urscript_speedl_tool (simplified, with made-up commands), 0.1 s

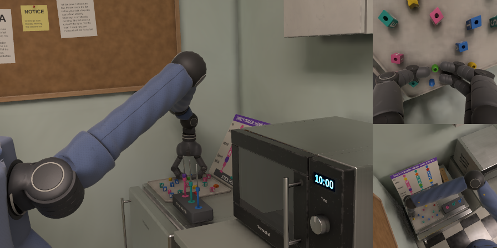R -16 591 1866, -5 100 2, -99 -5 13, 18, tips 0 -21 158, 15 20 160, -15 20 160. Base. Camera 597, -1 18 98, 100 5 0

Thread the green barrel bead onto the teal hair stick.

speedl(in_tool([-0.002, -0.001, -0.009, 0.00, 0.00, 0.00]), a=5)
rq_move(233)
set_thumb([0.000, 0.037, 0.003])
set_index([0.000, -0.033, -0.002])
set_middle([0.000, -0.041, 0.001])
set_base([0.000, 0.000, 0.00])
